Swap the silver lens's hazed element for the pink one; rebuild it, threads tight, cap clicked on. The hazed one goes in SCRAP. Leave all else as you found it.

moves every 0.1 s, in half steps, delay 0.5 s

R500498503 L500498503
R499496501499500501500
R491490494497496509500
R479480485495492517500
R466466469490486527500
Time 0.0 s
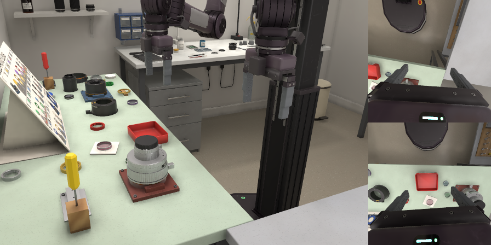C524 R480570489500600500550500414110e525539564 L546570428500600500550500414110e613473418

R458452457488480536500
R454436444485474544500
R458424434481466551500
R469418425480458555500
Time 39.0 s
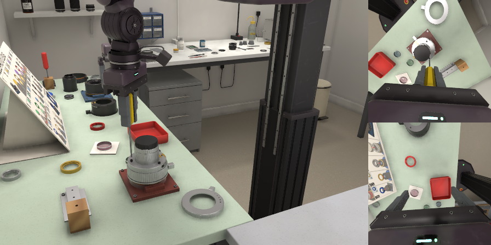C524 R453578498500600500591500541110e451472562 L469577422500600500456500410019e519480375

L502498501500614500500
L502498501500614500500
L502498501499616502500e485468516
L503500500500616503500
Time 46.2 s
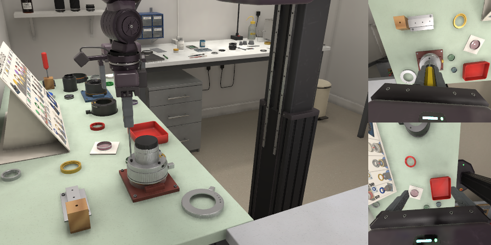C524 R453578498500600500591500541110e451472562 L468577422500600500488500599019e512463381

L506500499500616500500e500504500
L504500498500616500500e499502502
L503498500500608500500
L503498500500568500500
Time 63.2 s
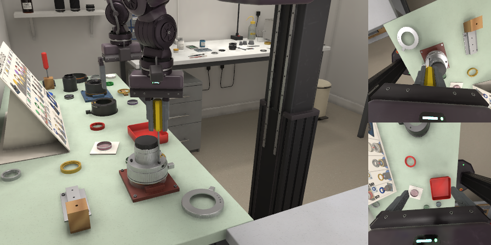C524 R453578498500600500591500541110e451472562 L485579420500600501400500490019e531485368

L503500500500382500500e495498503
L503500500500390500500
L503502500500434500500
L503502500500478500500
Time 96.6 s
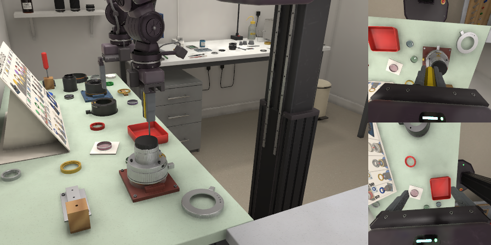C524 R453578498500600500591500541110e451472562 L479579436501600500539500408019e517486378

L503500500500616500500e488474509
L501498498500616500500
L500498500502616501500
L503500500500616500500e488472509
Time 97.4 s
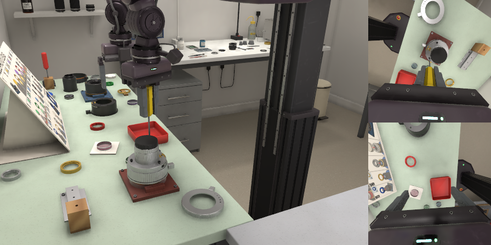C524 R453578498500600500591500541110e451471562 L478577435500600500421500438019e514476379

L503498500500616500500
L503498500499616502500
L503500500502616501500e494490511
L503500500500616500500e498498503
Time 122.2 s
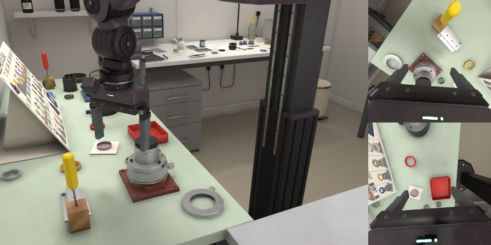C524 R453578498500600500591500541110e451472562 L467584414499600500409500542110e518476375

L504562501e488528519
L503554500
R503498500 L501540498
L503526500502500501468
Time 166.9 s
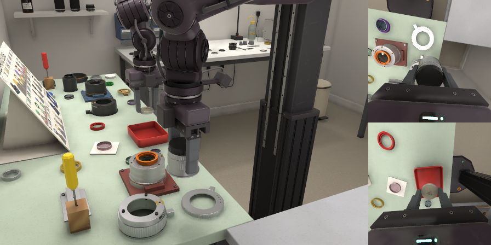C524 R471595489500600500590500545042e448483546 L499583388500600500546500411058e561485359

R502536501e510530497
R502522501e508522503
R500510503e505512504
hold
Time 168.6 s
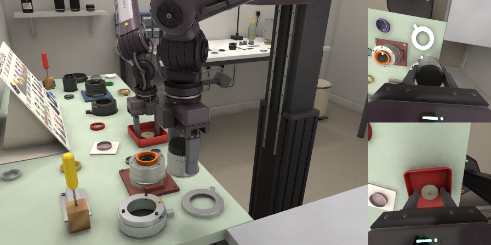C524 R471617488500600500590500544054e452497541 L499583388500600500546500411058e561485359

R466434481500502500500
R448460469
R430484460500502500500
R421494455500502500500
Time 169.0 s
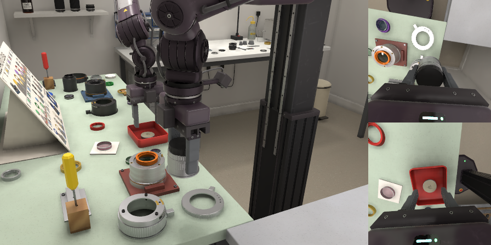C524 R471605488500600500590500544060e450492545 L499583388500600500546500411058e561485359

R422498454500502500500e494490452
R432498460500502500500
R443498468
R460498479
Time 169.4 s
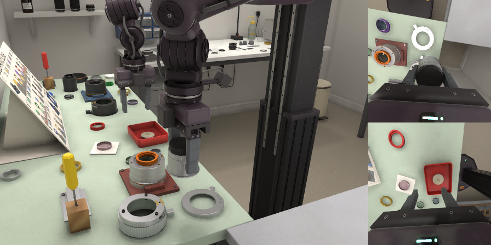C524 R462593483500600500591500542060e448484545 L499583388500600500546500411058e561485359

R476498489
R490498497
hold
hold
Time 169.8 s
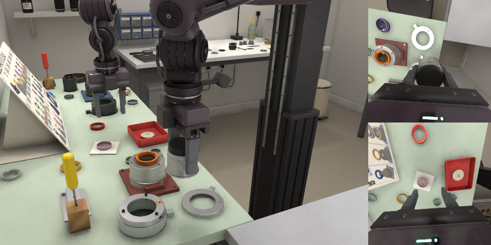C524 R445593473500600500591500541060e447483536 L499583388500600500546500411058e561485359

hold
hold
R502500501
hold
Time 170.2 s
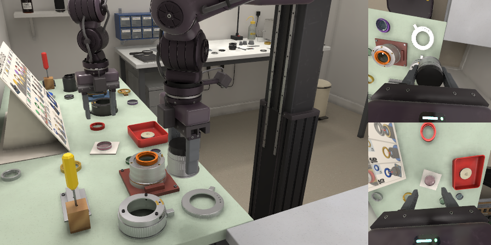C524 R440592470500600500591500541060e447483532 L499583388500600500546500411058e561485359

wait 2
R502520504
R503540502
R503552502
R500552503
R502544501
R500530503
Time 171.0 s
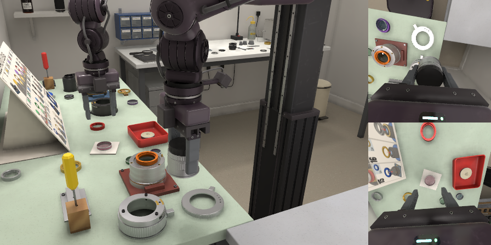C524 R440593470500600500591500541060e447483532 L499583388500600500546500411058e561485359

R502516504
hold
hold
hold
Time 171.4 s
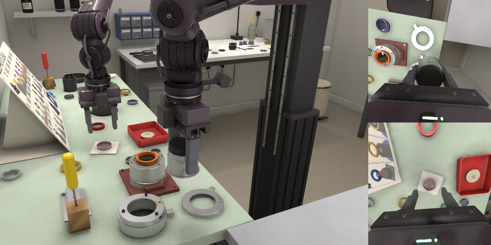C524 R441605470500600500591500541060e449489529 L499583388500600500546500411058e561485359

hold
R500512500
R499526502
R500530503
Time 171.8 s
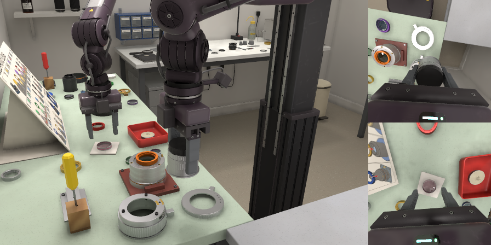C524 R441608470500600500591500541060e450492528 L499583388500600500546500411058e561485359

R502528504
R503522502
R500514503e504506485
R500506503
hold
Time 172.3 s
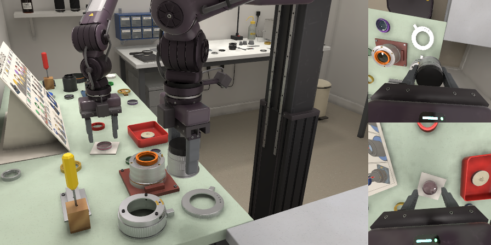C524 R440612470500600500591500541060e450494527 L499583388500600500546500411058e561485359

hold
R503500502500502500474
hold
R500498503
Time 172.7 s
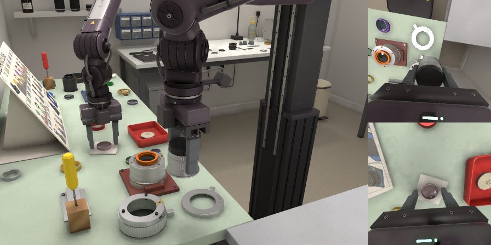C524 R440616470500600500591500541060e452497525 L499583388500600500546500411058e561485359

hold
hold
hold
hold
hold
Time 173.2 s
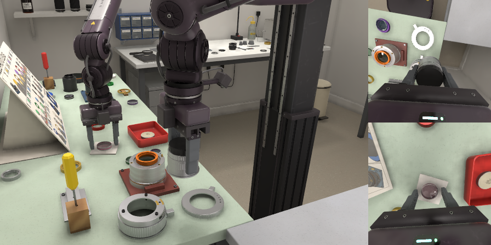C524 R441617470500600500592500540060e452497524 L499583388500600500546500411058e561485359

hold
hold
R502482501
R502460501
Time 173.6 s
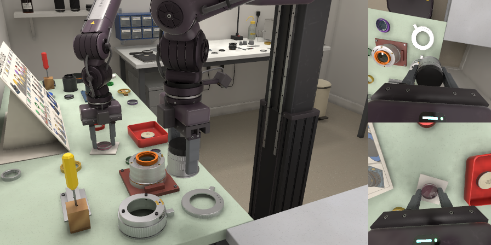C524 R440616470500600500592500540042e452497524 L499583388500600500546500411058e561485359

R502438504
R502422504
R502418504
R506424499e489454511
R514438486
R527454473
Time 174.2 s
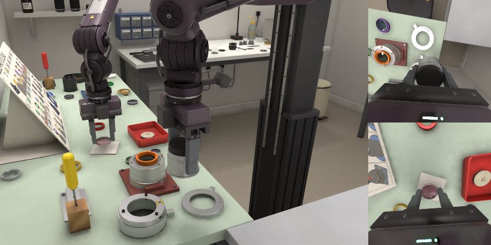C524 R441611470500600500592500540042e451494526 L499583388500600500546500411058e561485359

R539474457
R549490444
R563498430
R571498419
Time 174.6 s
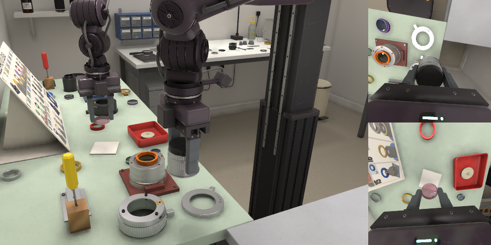C524 R441594469500600500592500540042e448484531 L499583388500600500546500411058e561485359

R575498414e528514413
R573500417e535512410
R565500427
R558498436
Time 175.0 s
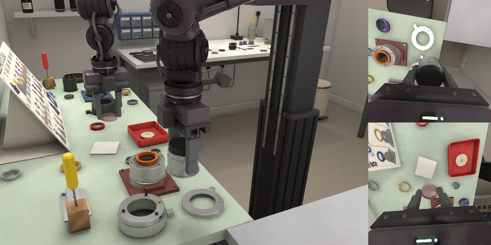C524 R450589458500600500592500540042e448483525 L499583388500600500546500411058e561485359

R548498449
R538500461
R525514474
R517526485
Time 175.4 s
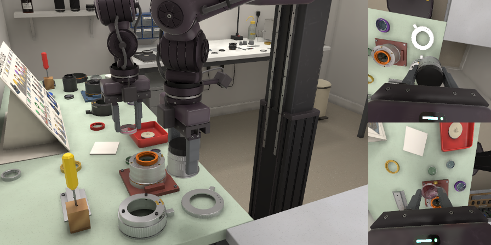C524 R466589439500600501592500540042e454487506 L499583388500600500546500411058e561485359

R508528493
R503522500
R502512504
hold
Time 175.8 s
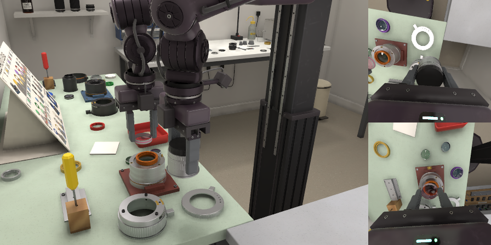C524 R476590428500600500592500540042e461489494 L499583388500600500546500411058e561485359

hold
hold
R500506503
R502516504
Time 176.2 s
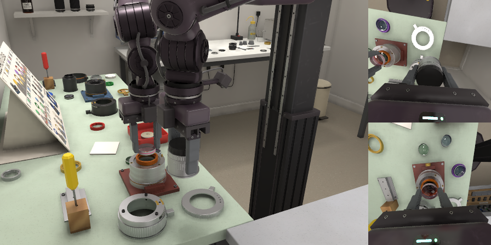C524 R478596426500600500592500540042e465493491 L499583388500600500546500411058e561485359

R503516502
R502510504
R502506504
R500504503
R500502503
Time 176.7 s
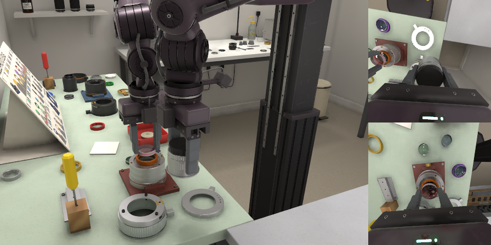C524 R477596426500600500592500540042e465493491 L499583388500600500546500411058e561485359

hold
hold
R502500504499500502514
hold
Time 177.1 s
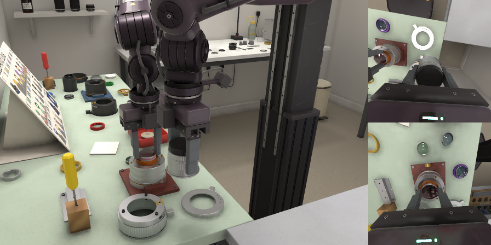C524 R478600426500600500592500540042e466495490 L499583388500600500546500411058e561485359

hold
hold
hold
hold
R502486501500500500506
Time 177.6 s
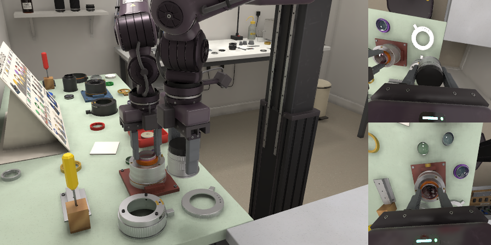C524 R478600426500600500592500540042e466495490 L499583388500600500546500411058e561485359

R503468502
R508462509
R518468519e485482509
R535480533e486490514
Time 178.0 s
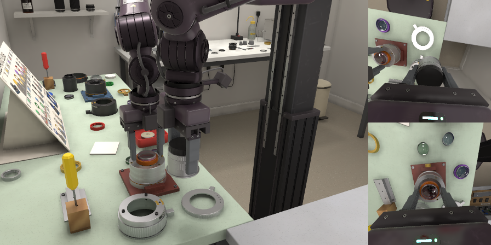C524 R478600426499600500592501540056e466495491 L499583388500600500546500411058e561485359

R554492548e487502520
R566500555
R568502556
R560510550
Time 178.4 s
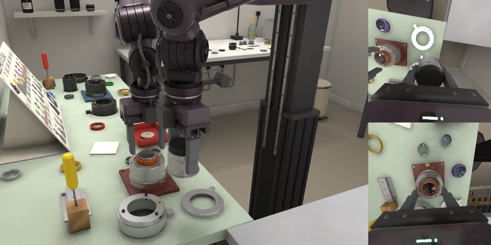C524 R478595427500600500592500540062e464493492 L499583388500600500546500411058e561485359

R549528541
R533544529
R514554514
R503550505
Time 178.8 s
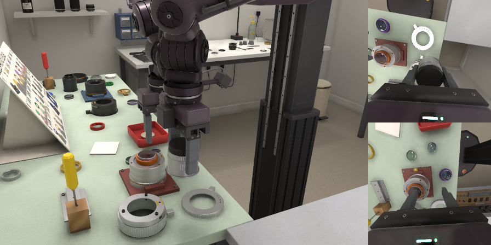C524 R489593436499600500592501540062e461493496 L499583388500600500546500411058e561485359

R502538501
R502522501
hold
hold
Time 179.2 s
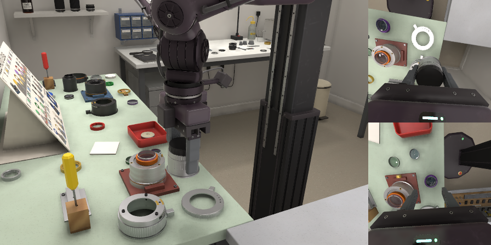C524 R500599444499600500592501540062e462498499 L499583388500600500546500411058e561485359

R500498503
hold
hold
R500516503e505502494
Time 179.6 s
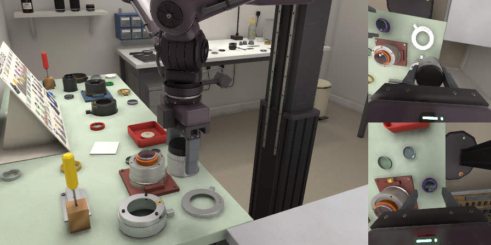C524 R500608444499600500592500540062e464503498 L499583388500600500546500411058e561485359

R500534503
R500540503
R502536501
R500528503
R502518504
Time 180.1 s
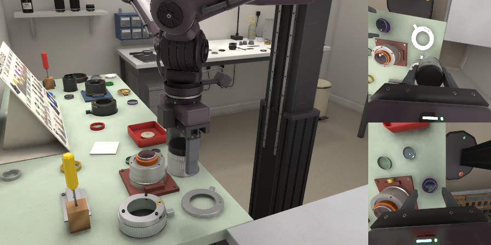C524 R500608444500600500592500540062e464503499 L499583388500600500546500411058e561485359

R500508503
R500502503
hold
R500498503500500500478
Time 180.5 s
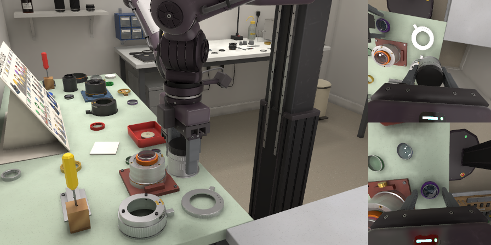C524 R500617444500600500592500540062e467506497 L499583388500600500546500411058e561485359

hold
hold
hold
hold
hold
